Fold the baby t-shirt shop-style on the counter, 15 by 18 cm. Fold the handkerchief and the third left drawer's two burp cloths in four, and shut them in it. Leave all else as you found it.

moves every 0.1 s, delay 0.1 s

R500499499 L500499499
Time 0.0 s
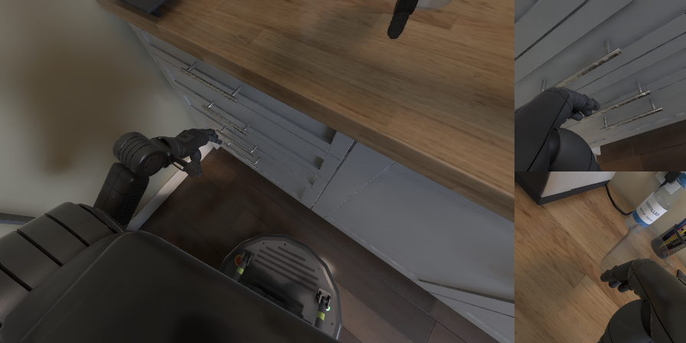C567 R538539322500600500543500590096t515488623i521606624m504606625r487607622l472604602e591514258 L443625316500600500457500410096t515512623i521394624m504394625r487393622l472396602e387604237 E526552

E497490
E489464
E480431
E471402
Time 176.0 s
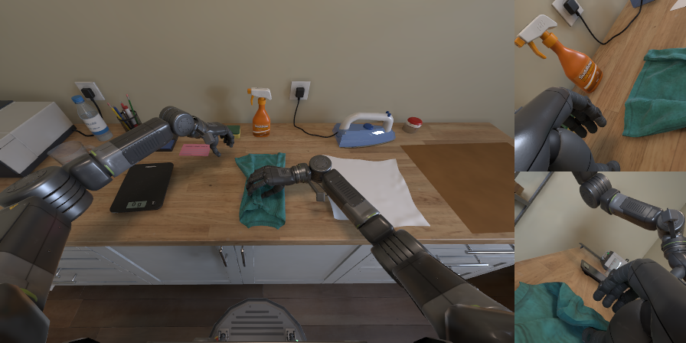C548 R497632345434575491426433490039t515520625i521574626m504574625r488572622l472574610e578611286 L466619387510599510436514425044t515483625i521424625m504424625r488423622l472421609e399575302 E500548

hold
hold
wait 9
R503498499
R509497499
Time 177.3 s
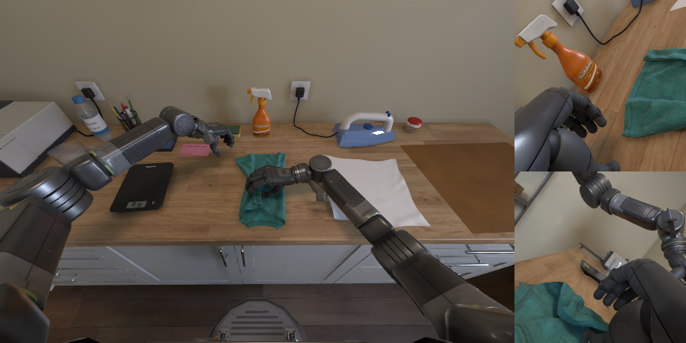C548 R497632345434575491426433490040t515520624i521575626m504574625r487575622l472577609e578611286 L466619387510599510436514425044t515483625i521424625m504424625r488423622l472421609e399575302 E500548

R515494499501500499500
R519492499501501497500
R521489499501501494500
R522488499501502492500
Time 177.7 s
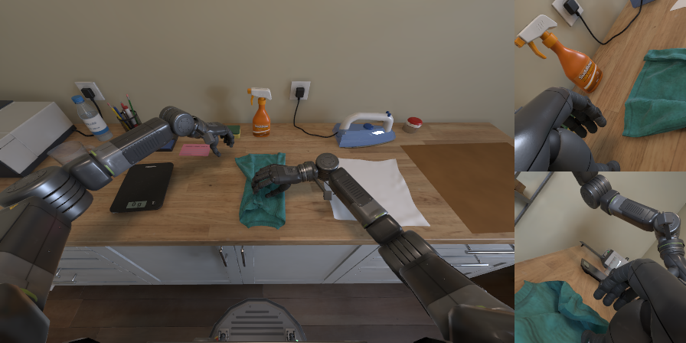C548 R504630345437577492423437490040t515520624i521575626m504574625r487575622l472577609e584610284 L466619387510599510436514425044t515483625i521424625m504424625r488423622l472421609e399575302 E500548

R520487498501502492500
R519486498501502492500e521486500
R517485499501502492500
R514486499501502493500
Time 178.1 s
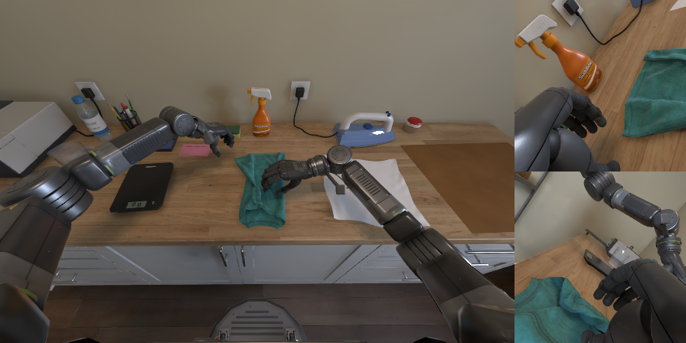C548 R512625345446584495416446492040t515520624i521575626m504574625r487575622l472577609e592604284 L466619387510599510436514425044t515483625i521424625m504424625r488423622l472421609e399575302 E500548

R508491498500501495500
R504495499
hold
hold
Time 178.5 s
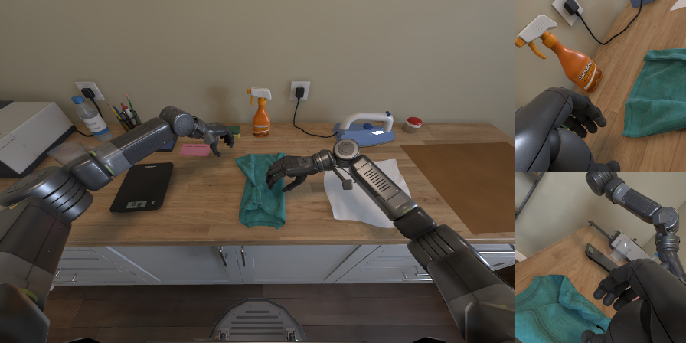C548 R514623345450587496414450493040t515520624i521575626m504574625r487575622l472577609e594602284 L466619387510599510436514425044t515483625i521424625m504424625r488423622l472421609e399575302 E500548

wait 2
R499499499501500497500t500497500i500502500m500502500r500502500l500502500
R497499500501500494500t500492500i500507500m500508500r500508500l501506500
R495499501501500490500t500490500i500509500m500510500r500510500l501507500
R492500501501500488500
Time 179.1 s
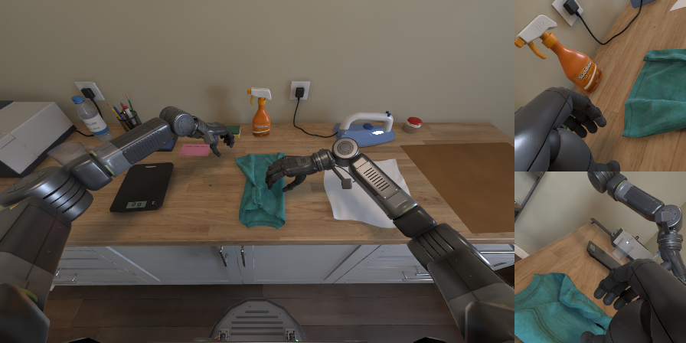C548 R514623345455589496411455492049t515515624i521579626m504579625r487580622l473581609e594601286 L466619387510599510436514425044t515483625i521424625m504424625r488423622l472421609e399575302 E500548

R489500501502499485500l500504500
R486501500502499483500
R484501500502499483500
R483502499502499483500
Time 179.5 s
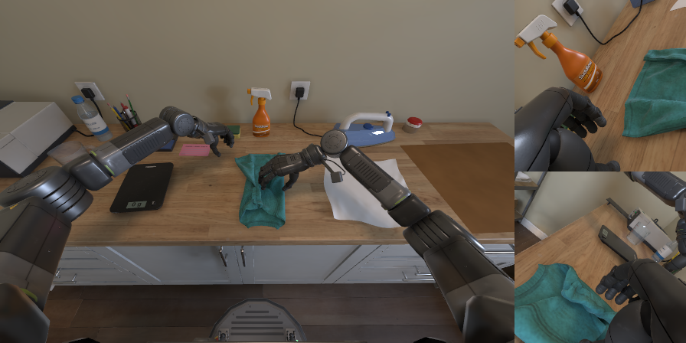C548 R510624346475597498404475491060t515509624i521584626m504584625r487585622l473586609e590596293 L466619387510599510436514425044t515483625i521424625m504424625r488423622l472421609e399575302 E500548

R481502499502499483500
R480503499502498482500
R479503499502498483500
R479503498502499486500
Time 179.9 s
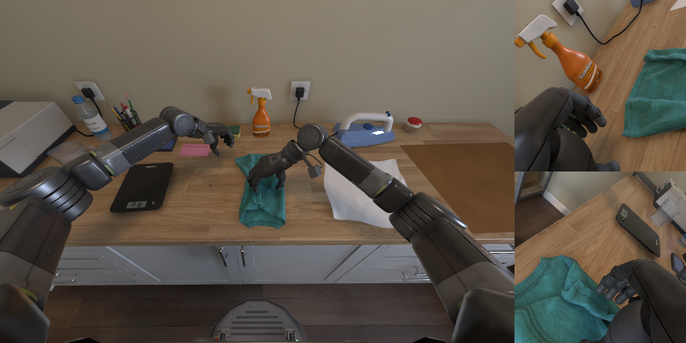C548 R504626346496600500401496489060t515509624i521584626m504585625r487585622l473586609e584592299 L466619387510599510436514425044t515483625i521424625m504424625r488423622l472421609e399575302 E500548

R482502498502499489500
R487501498502499492500
R494500498
hold
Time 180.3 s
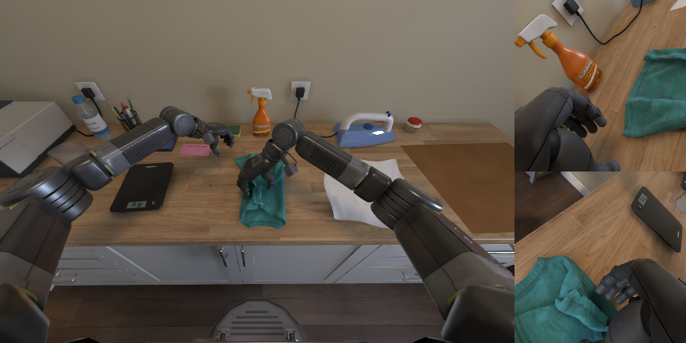C548 R497627346514599502402514487060t515509624i521584626m504585625r487585622l473586609e575588305 L466619387510599510436514425044t515483625i521424625m504424625r488423622l472421609e399575302 E500548

R501499499500500500500
hold
hold
R501503498
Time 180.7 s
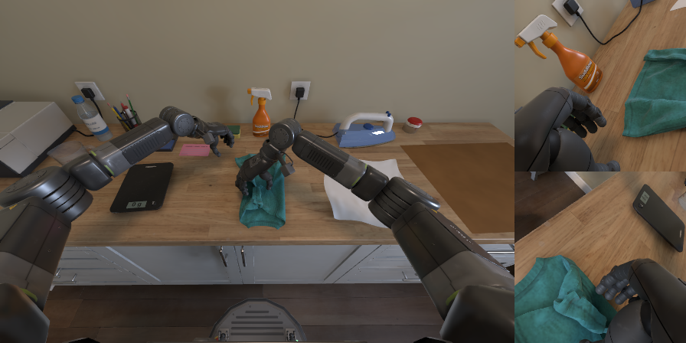C548 R497627346514599502402514487060t515509624i521584626m504585625r487585622l473586609e574588305 L466619387510599510436514425044t515483625i521424625m504424625r488423622l472421609e399575302 E500548

R501507497
R501512496
R502513496500499500500
R502512496
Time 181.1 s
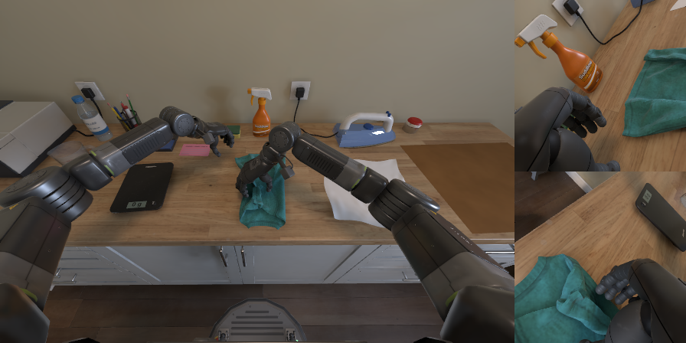C548 R497631345514599502402514487060t515509624i521584626m504585625r487585622l473586609e575590304 L466619387510599510436514425044t515483625i521424625m504424625r488423622l472421609e399575302 E500548

R502509497
R501505498
hold
hold
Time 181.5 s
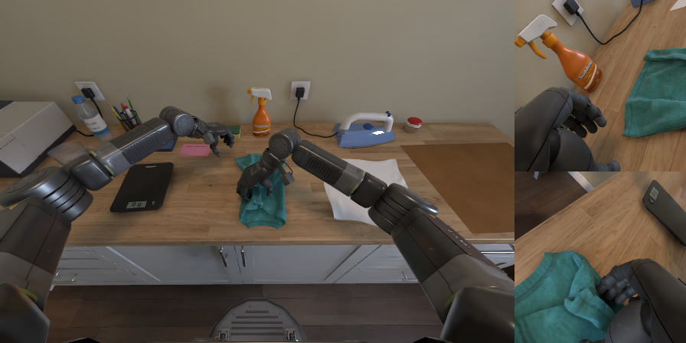C548 R497634344514599502402514486060t515509624i521584626m504585625r487585622l473586609e575591303 L466619387510599510436514425044t515483625i521424625m504424625r488423622l472421609e399575302 E500548

hold
R503498499
R506498499
R511498499499500501500
R514499499
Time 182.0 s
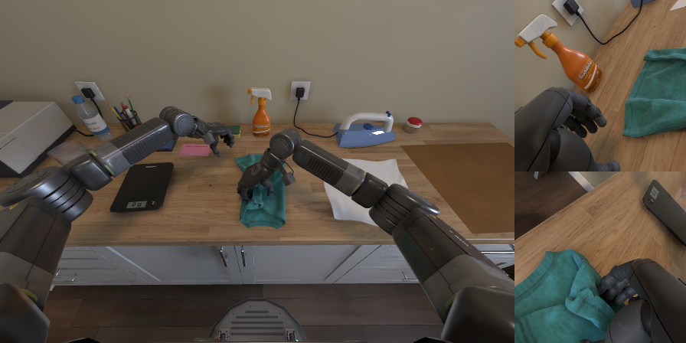C548 R499634344514599502402514486060t515509624i521584626m504585625r487585622l473586609e577591303 L466619387510599510436514425044t515483625i521424625m504424625r488423622l472421609e399575302 E500548

R516498499
R517498498
R517498499
R518498499e513496497
